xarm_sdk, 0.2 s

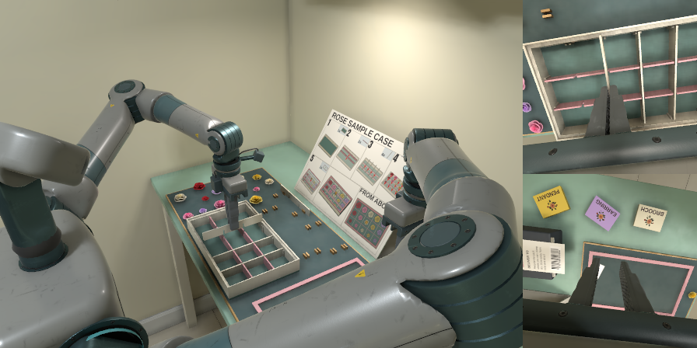R 627 -256 173, 1 0 -100, -99 13 0, 34. L 493 201 78, 0 1 -100, -14 -99 -1, 2. Base. Camera 76 -582 727, 48 73 -49, 82 -57 -5
right.set_servo_cartesian([627.0, -255.5, 172.8, -179.7, 0.1, -97.6])
right.set_gripper_position(224)
left.set_servo_cartesian([492.7, 200.8, 78.1, -179.7, -0.1, -8.1])
left.set_gripper_position(14)
base.move(0.0, 0.0, 0.0)

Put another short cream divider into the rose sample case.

right.set_servo_cartesian([627.1, -255.7, 172.8, -179.7, 0.2, -97.6])
left.set_servo_cartesian([492.6, 200.4, 68.6, -179.6, -0.1, -8.2])
left.set_gripper_position(0)
